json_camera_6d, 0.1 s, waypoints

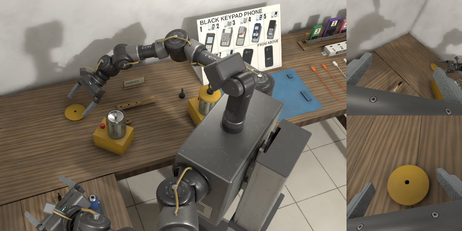R -398 -48 1767, -65 75 15, -62 -63 47, 110. L -325 211 1086, -69 -26 67, 61 -70 36, 110. Base. Camera 1405, 7 -64 -77
{"right": {"position": [-0.398, -0.048, 1.767], "rotation": [-0.446, -0.213, -0.869, -0.619, -0.628, 0.472], "gripper": 0.110}, "left": {"position": [-0.325, 0.211, 1.086], "rotation": [-0.379, -0.662, -0.647, 0.611, -0.704, 0.362], "gripper": 0.110}, "base": [0.000, 0.000, 0.000]}

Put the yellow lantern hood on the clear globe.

{"right": {"position": [-0.405, -0.038, 1.774], "rotation": [-0.442, -0.210, -0.872, -0.621, -0.630, 0.467], "gripper": 0.110}, "left": {"position": [-0.325, 0.212, 1.086], "rotation": [-0.379, -0.661, -0.647, 0.611, -0.704, 0.361], "gripper": 0.110}, "base": [0.001, 0.000, 0.001]}
